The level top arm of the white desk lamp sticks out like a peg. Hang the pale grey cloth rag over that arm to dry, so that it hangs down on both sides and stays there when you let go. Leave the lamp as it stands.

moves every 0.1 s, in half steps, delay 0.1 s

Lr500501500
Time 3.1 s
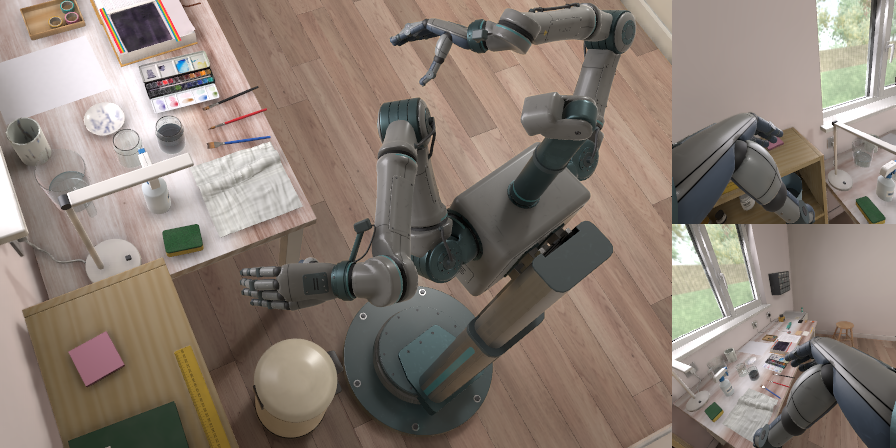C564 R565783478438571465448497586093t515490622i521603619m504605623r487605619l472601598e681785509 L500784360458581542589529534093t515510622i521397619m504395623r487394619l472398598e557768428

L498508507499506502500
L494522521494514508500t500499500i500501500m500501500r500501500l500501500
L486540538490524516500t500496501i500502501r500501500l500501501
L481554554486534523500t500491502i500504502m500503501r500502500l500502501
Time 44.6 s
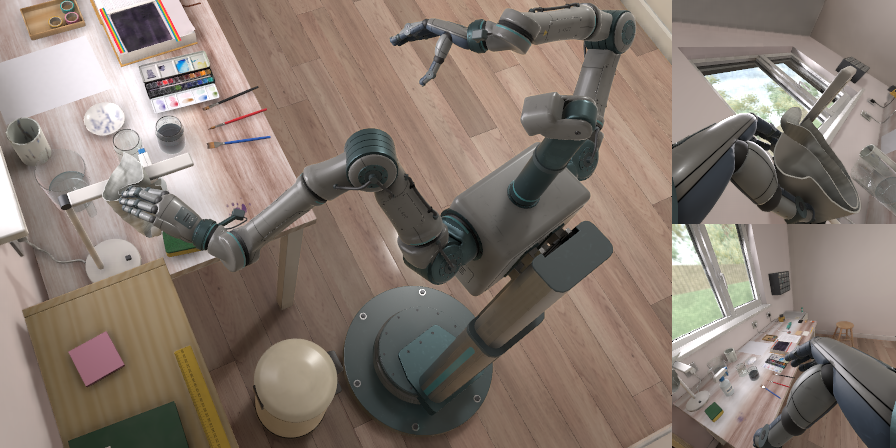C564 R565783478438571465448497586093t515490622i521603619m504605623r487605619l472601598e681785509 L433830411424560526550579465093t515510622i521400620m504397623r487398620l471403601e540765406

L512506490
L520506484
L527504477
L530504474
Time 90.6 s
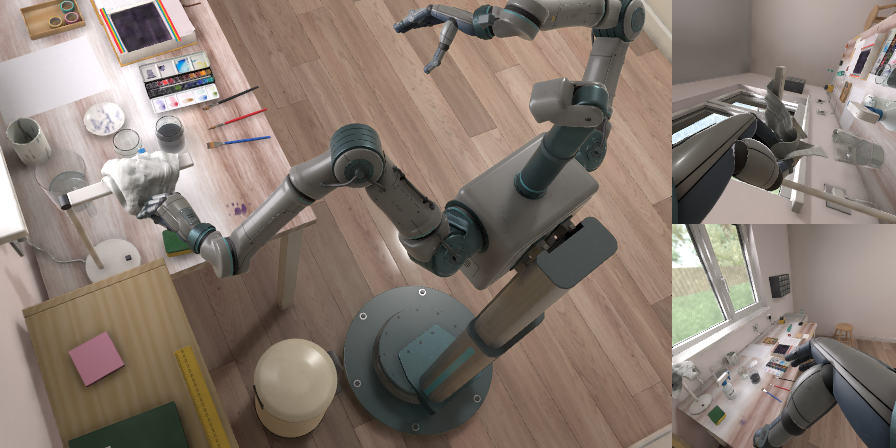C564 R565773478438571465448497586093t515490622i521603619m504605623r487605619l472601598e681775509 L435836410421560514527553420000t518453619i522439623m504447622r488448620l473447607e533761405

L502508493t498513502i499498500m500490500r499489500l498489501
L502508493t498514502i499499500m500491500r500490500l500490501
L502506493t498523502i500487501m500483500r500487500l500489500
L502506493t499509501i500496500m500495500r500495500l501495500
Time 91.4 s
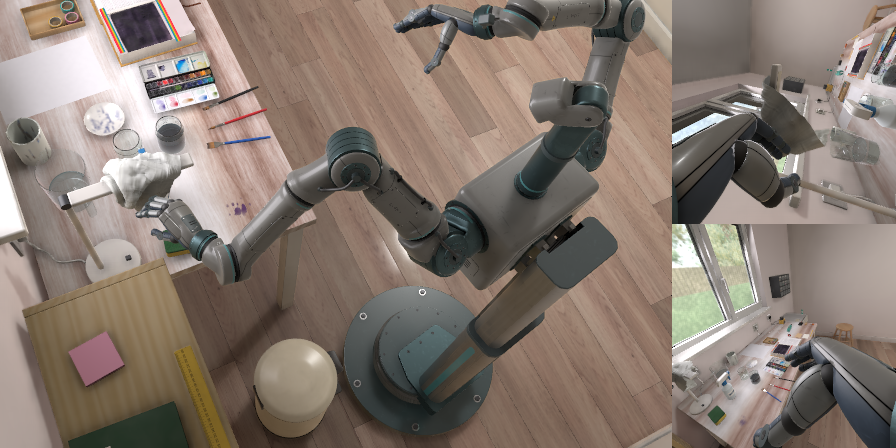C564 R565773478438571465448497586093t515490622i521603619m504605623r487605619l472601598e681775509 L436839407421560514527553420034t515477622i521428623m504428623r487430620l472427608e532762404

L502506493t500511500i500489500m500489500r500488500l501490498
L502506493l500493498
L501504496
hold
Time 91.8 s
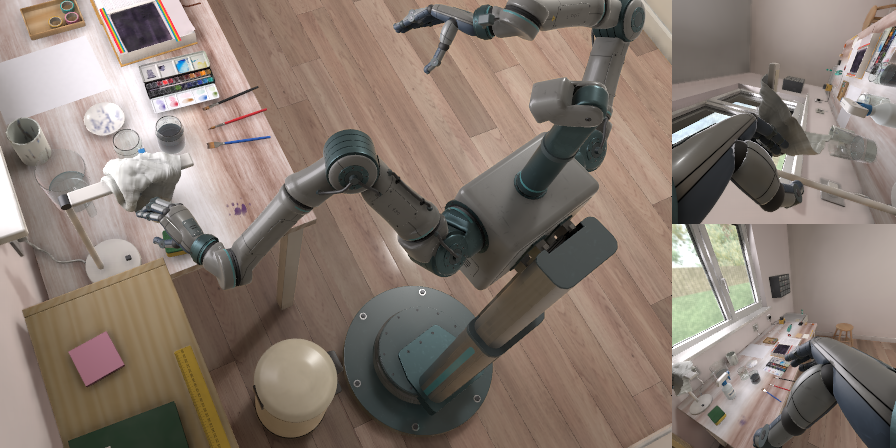C564 R565773478438571465448497586093t515490622i521603619m504605623r487605619l472601598e681775509 L436840406421560514527554420053t515486622i521418623m504418623r487418620l473417606e531763403

L500502500
hold
hold
hold
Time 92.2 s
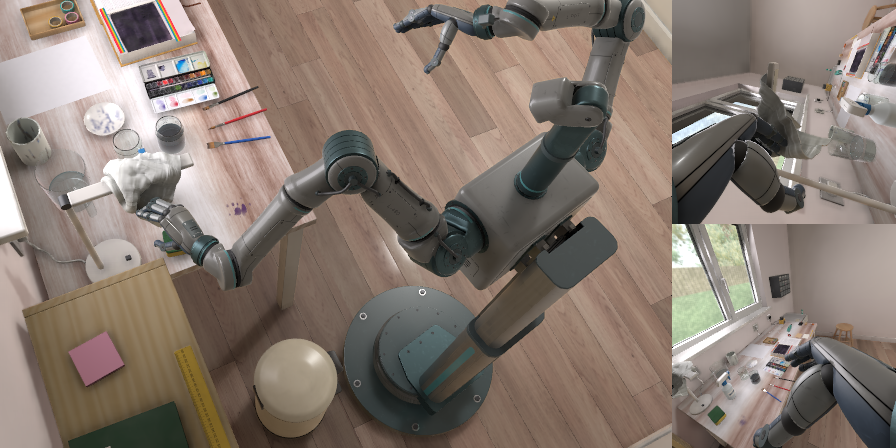C564 R565773478438571465448497586093t515490622i521603619m504605623r487605619l472601598e681775509 L436840406421560514527553420058t515489622i521416623m504416623r487416620l472415605e531763403

hold
hold
hold
hold
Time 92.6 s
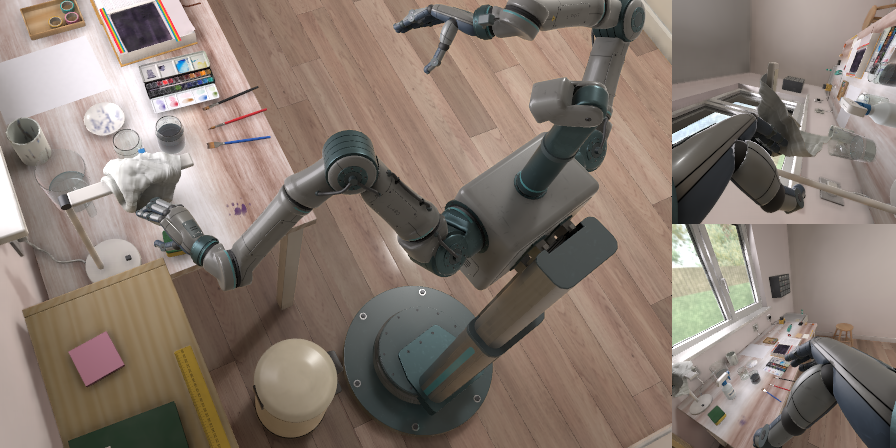C564 R565773478438571465448497586093t515490622i521603619m504605623r487605619l472601598e681775509 L436840406421560514527553420058t515489622i521416623m504416623r487416620l472415605e531763403

hold
hold
L511500497
L522500491
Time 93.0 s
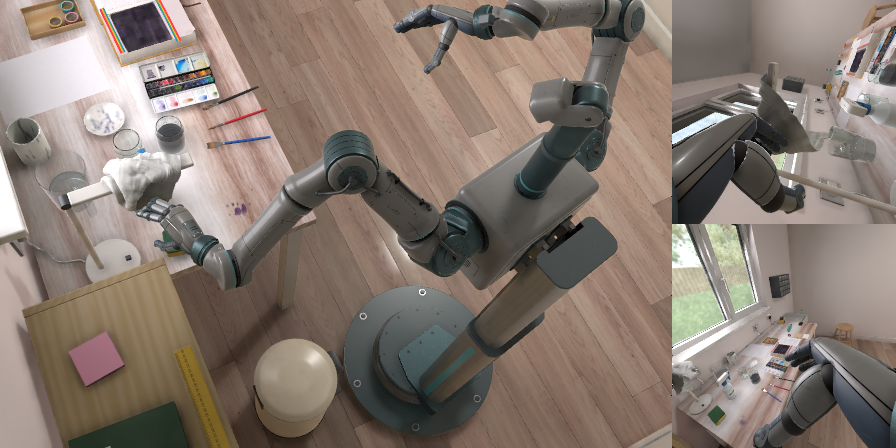C564 R565773478438571465448497586093t515490622i521603619m504605623r487605619l472601598e681775509 L436840406421560514527553420058t515489622i521416623m504416623r487416620l472415605e531763403

L532500488
L539500484t500507500i500493499m500493500r500493500l500494498
L547498482
L554500480
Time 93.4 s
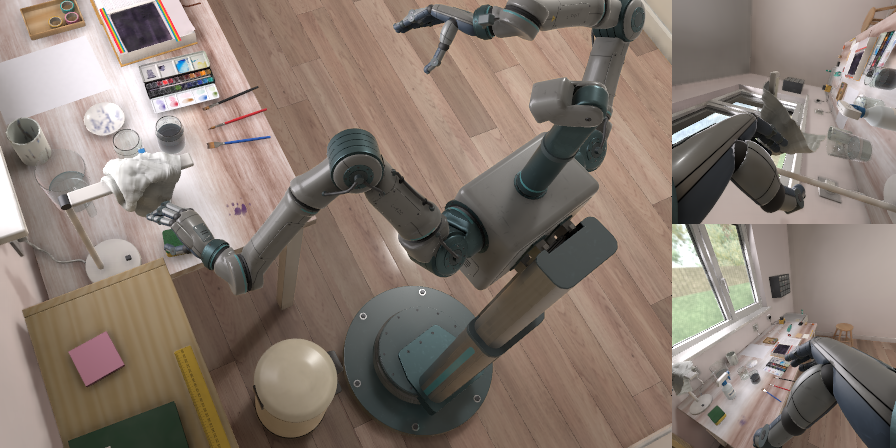C564 R565773478438571465448497586093t515490622i521603619m504605623r487605619l472601598e681775509 L443840403421560514527553420060t515490622i521415623m504415623r487414620l472414605e533760402

L560502476t500509500i500492498m500491500r500491500l500493497e520478484
L560500478t500505500i500496499m500495500r500495500l500496498
L556500477t500511500i500490498m500489500r500492500l500492496
L549500481t500503500i500497500m500498500r500498499l500498499
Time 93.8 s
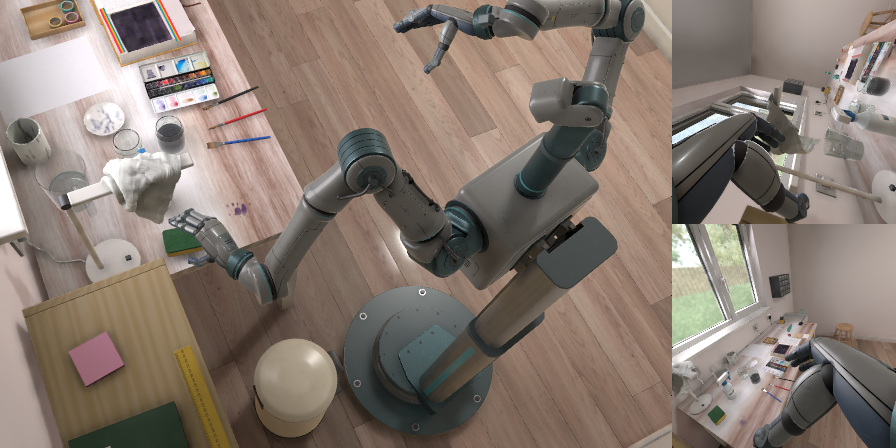C564 R565773478438571465448497586093t515490622i521603619m504605623r487605619l472601598e681775509 L455840398421560514527554420080t515500622i521406621m504405623r487404620l472405602e537756400

L536502487t500509500i500492498m501492500r500494500l499494497
L522500491
L509500495
Lr500498500
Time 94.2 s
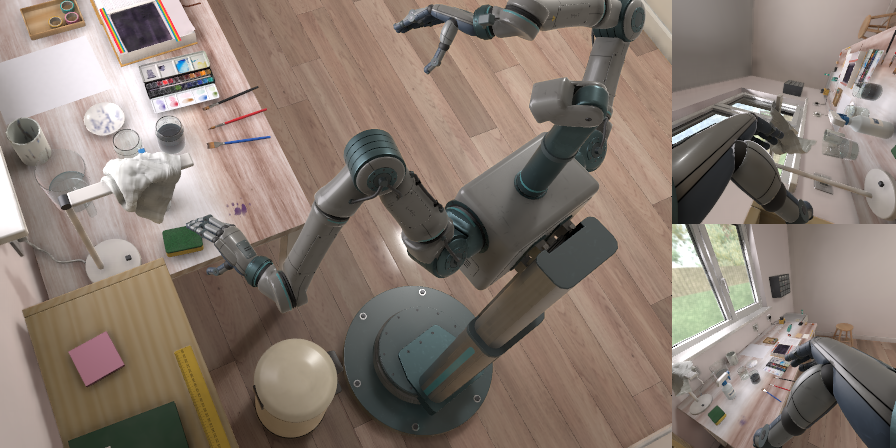C564 R565773478438571465448497586093t515490622i521603619m504605623r487605619l472601598e681775509 L464840395421560514527554420093t515508622i521398620m504397623r487398620l472400599e540753398

L500500500r500497499
hold
hold
hold
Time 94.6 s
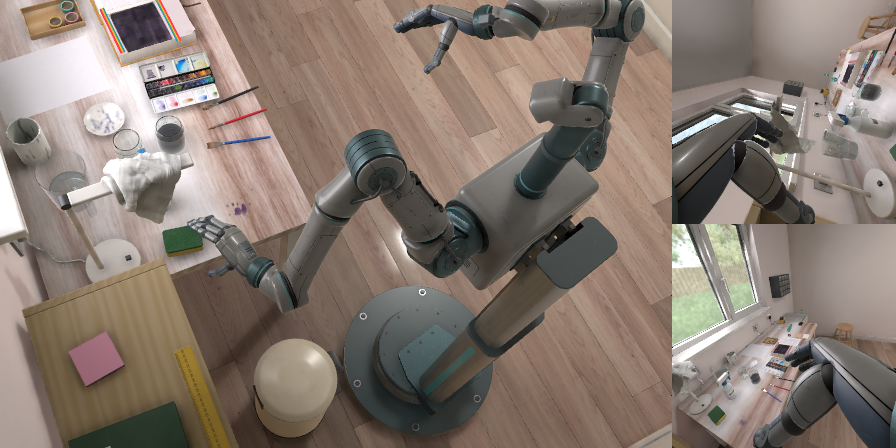C564 R565773478438571465448497586093t515490622i521603619m504605623r487605619l472601598e681775509 L464840395421560514527554420093t515510622i521396619m504396623r487395619l471398598e540753398

hold
hold
hold
hold
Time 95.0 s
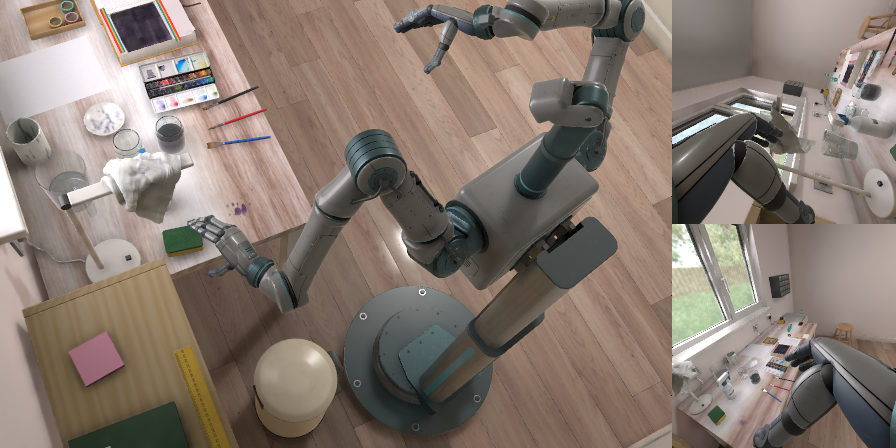C564 R565773478438571465448497586093t515490622i521603619m504605623r487605619l472601598e681775509 L464840395421560514527554420093t515510622i521396619m504396623r487394619l471398598e540753398

done
